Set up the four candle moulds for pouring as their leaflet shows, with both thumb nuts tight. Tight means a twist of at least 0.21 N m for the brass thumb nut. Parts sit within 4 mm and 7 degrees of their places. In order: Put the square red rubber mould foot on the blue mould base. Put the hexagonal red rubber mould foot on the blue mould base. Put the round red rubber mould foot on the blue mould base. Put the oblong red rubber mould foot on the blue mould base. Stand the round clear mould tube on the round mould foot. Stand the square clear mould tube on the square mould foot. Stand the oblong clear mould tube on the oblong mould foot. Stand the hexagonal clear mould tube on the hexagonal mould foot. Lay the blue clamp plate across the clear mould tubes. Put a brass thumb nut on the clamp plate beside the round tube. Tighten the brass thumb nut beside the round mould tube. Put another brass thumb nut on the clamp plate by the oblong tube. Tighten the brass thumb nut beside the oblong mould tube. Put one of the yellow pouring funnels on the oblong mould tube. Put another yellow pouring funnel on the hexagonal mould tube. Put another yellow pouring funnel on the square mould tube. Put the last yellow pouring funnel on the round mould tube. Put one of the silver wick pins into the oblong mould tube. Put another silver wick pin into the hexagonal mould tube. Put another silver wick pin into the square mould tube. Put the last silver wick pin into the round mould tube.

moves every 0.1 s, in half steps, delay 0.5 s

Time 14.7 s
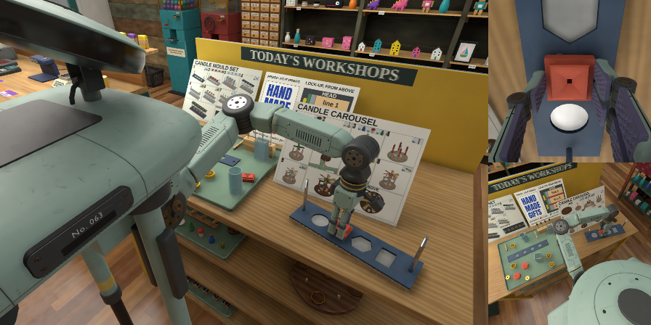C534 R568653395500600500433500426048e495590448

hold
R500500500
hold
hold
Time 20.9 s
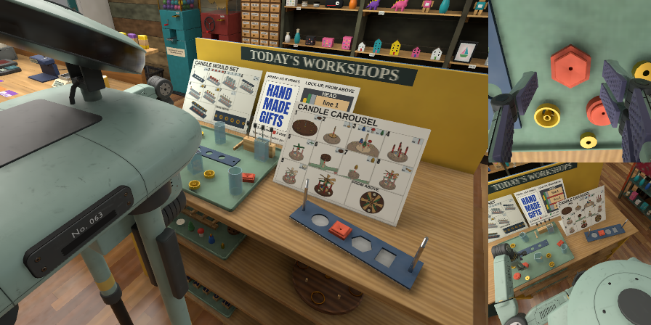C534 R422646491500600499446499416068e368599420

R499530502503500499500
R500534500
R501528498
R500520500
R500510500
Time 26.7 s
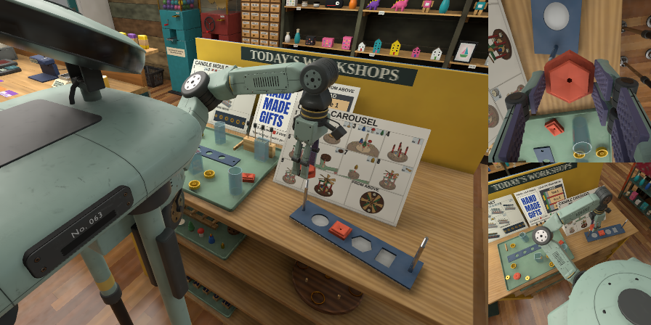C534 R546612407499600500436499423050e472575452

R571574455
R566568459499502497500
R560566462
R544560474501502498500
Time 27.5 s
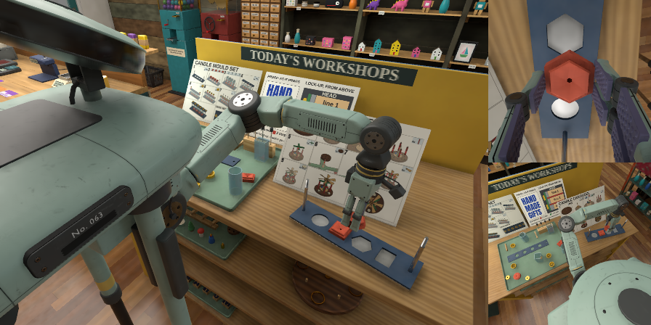C534 R576640387499600500433499426050e503586439

hold
R499500502
hold
hold
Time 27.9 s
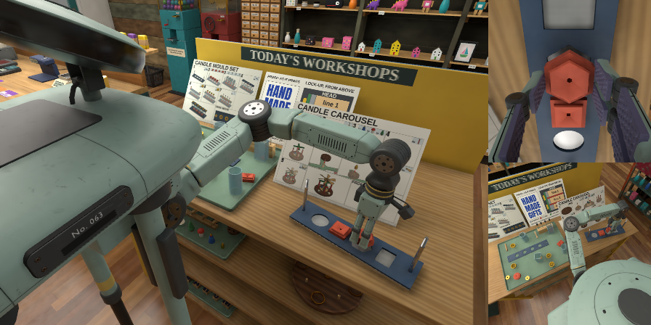C534 R580649384500600500433500426050e507591437

R500502500
R499506502
R499510502
R500510500
R500510500
R500510500
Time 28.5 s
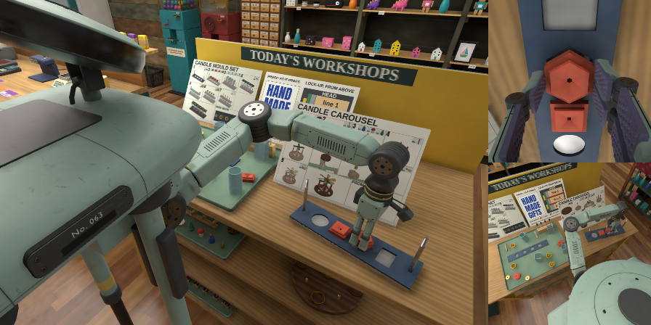C534 R580650385500600500433500426050e507591438

R500508500
R500508500
R500506500
R500504500
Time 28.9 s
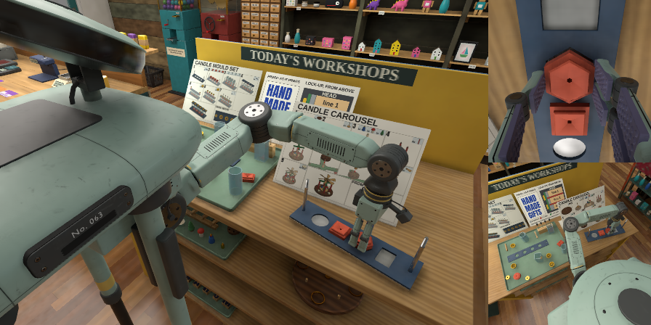C534 R580652385500600500433500426050e507592438

R500498500
hold
hold
hold
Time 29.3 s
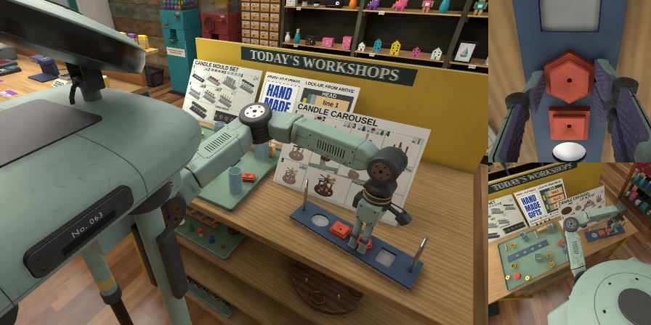C534 R580653385500600500433500426050e507592438

hold
hold
R500500500500500500518
hold
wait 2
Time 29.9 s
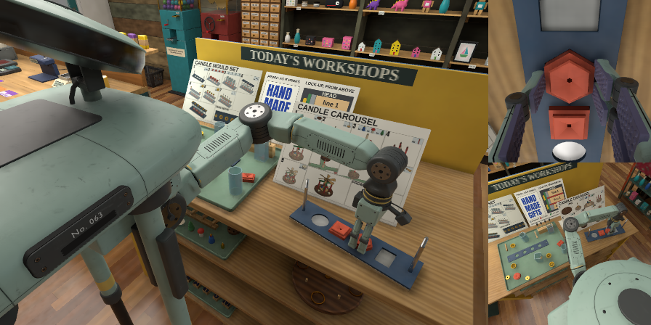C534 R580653385500600500433500426050e507592438

hold
hold
hold
hold
R498480503
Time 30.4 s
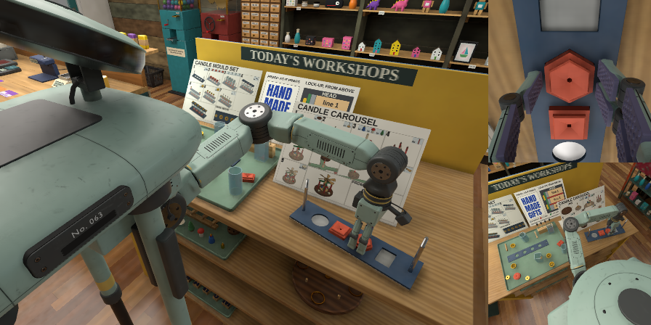C534 R580653385500600500433500426066e507592438

R493462508
R477450524
R458450543
R443454562
R432458572
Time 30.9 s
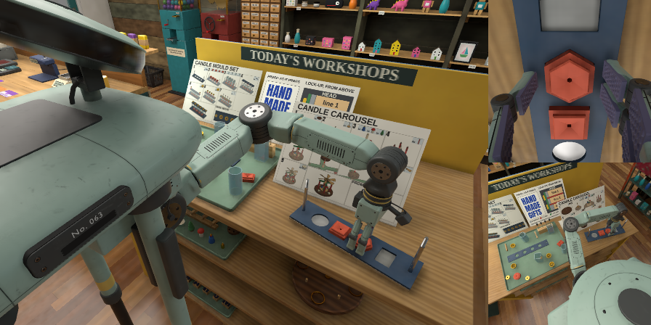C534 R580652385500600500433500426068e507592438

R428460576499502502500
R425462577
R425464577
R422466578
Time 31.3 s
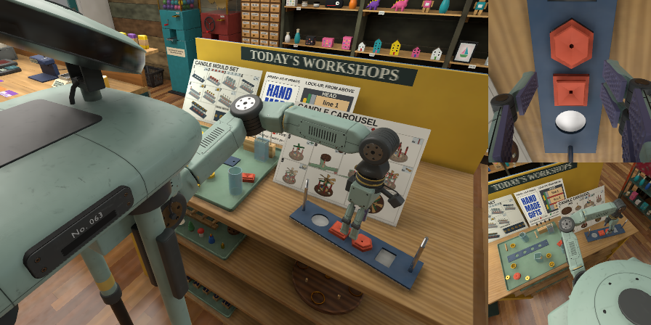C534 R572641393500600500433500426068e497586444

R421470575
R420476577499502502500
R418480578
R415482574
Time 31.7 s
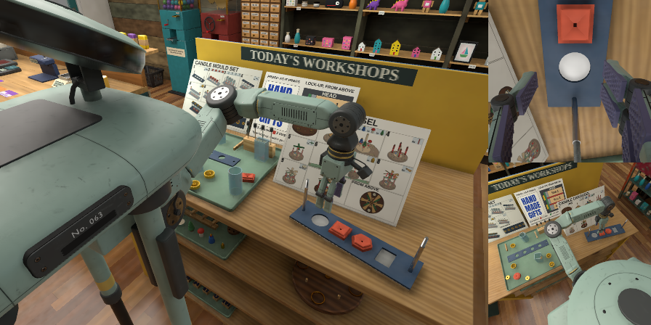C534 R556633410500600500432500427068e478583454

R412480572502502501500
R413482570
R411484569
R409486568e401504488
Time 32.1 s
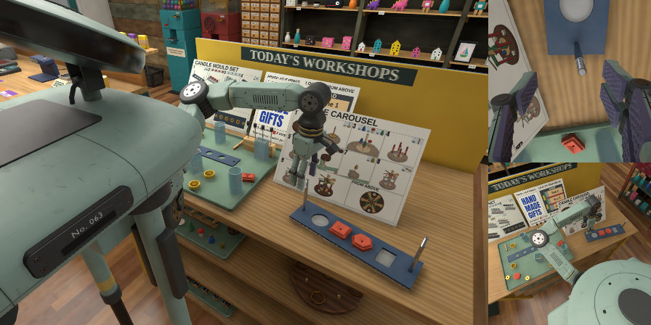C534 R539628426501600499431500427068e457584460

R408488566e398494478
R405492564e402504475
R402496560499502502500e402502466
R402500557e404496458
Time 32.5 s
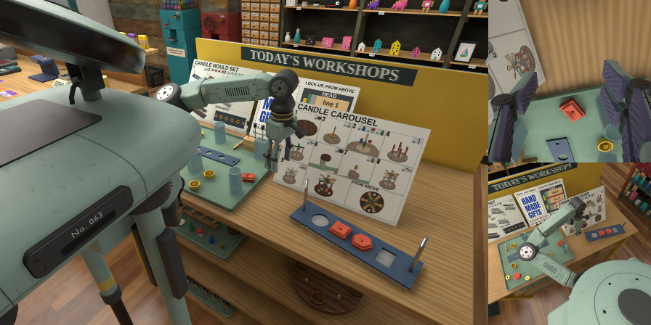C534 R520624441501600500431501428068e435587461

R399502554e408502456
R398504551e411494446
R397504550502502501500e418500445
R393504548e424498439
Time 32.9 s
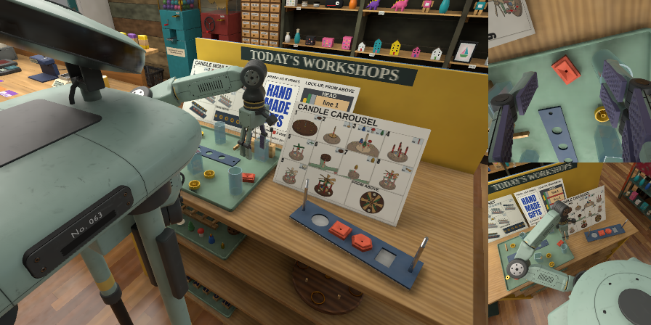C534 R500622454501600500430500428068e414588456

R396506543e431498439
R394506542499500502500e437502440
R394506539e444496437
R392510538e450498438
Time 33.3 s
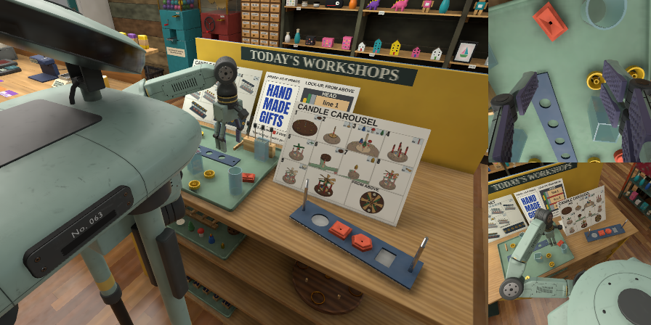C534 R478622465501600500429500429068e394587445

R391514535502502501500e454508442
R396518531e461500442
R396528531e464504446
R398534528e469520457
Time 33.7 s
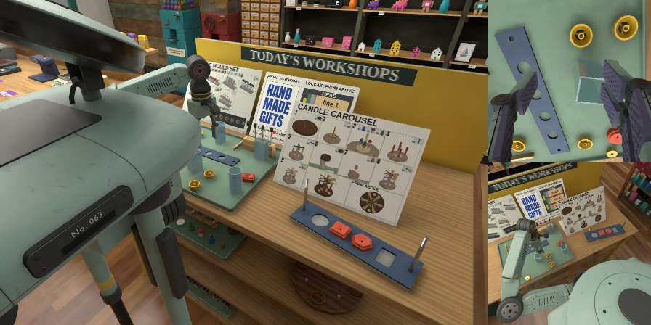C534 R456624474501600499429500430068e380588432

R398542528e470530463
R400542527501502503500e478506458
R406538525e484498463
R410536521e485512473
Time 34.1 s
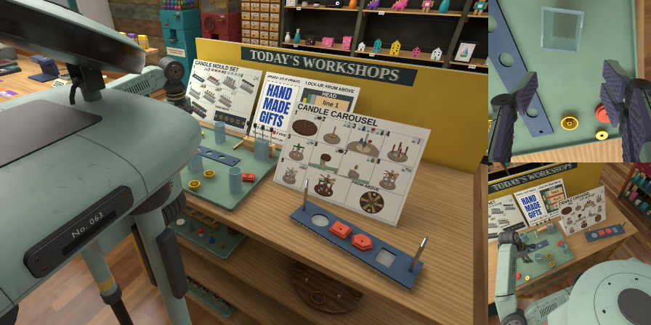C534 R433628481501600500428500430068e371589419

R428538517500500500500e486524483
R449538513
R473532508
R488526505
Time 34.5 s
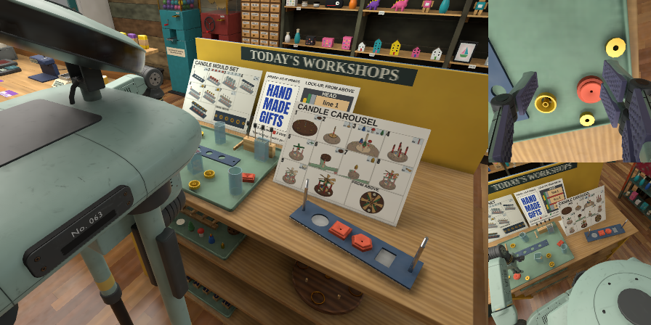C534 R412636487500600500428500431068e366592411

R496514503
hold
hold
R500510500
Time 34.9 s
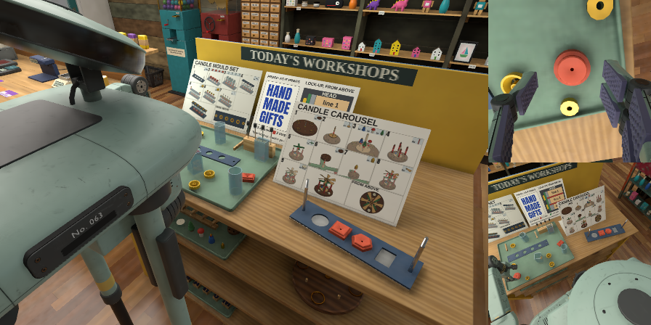C534 R400645490500600499427500431068e364597408

R500522500
R500530500
R501530498
R501524498
R498518499
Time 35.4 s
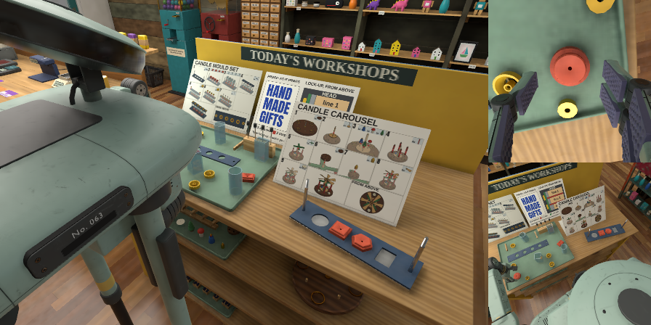C534 R400646490500600500428500431068e363598408

R500512500
R500508500
hold
hold
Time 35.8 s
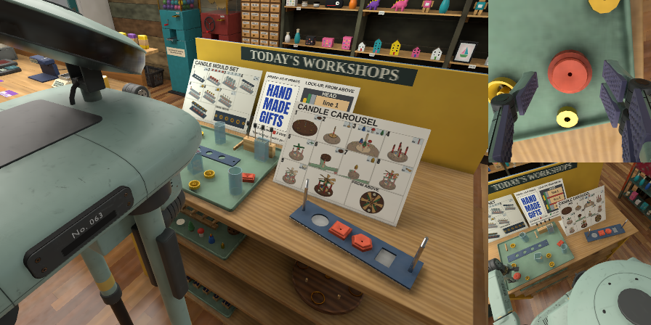C534 R400652490500600500427500431068e362601408

hold
R500500500502500501472
hold
hold
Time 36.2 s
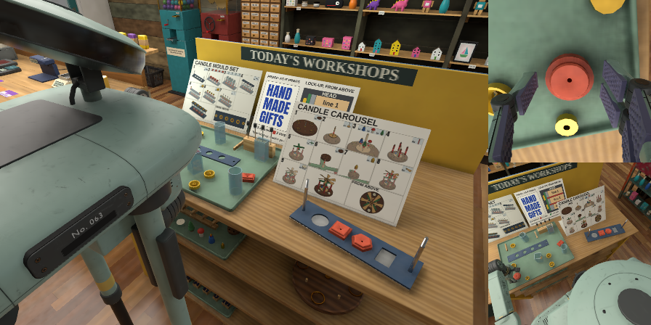C534 R400654490500600500428500431068e362602408

hold
hold
hold
hold
hold
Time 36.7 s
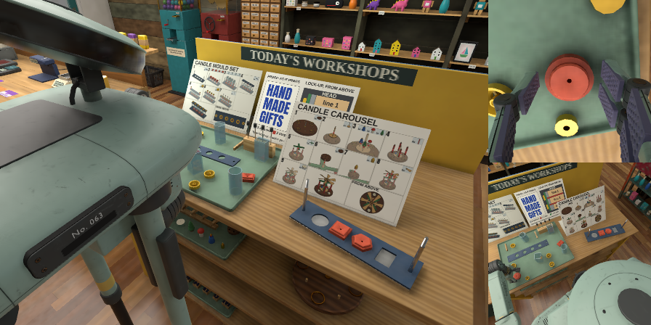C534 R400654490500600500428500431058e362602408

hold
hold
R506484497
R517466491498500499500
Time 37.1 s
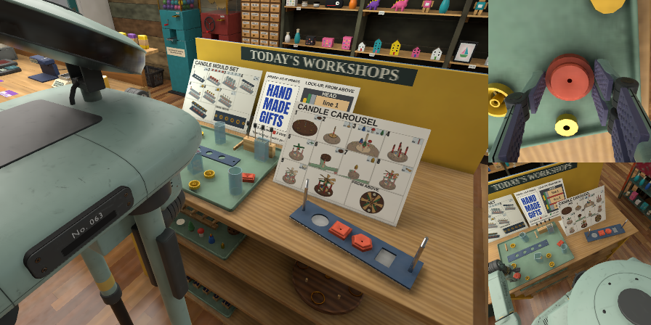C534 R400654490499600500428500431050e362602408

R533450482
R549442474
R560436470
R569430463
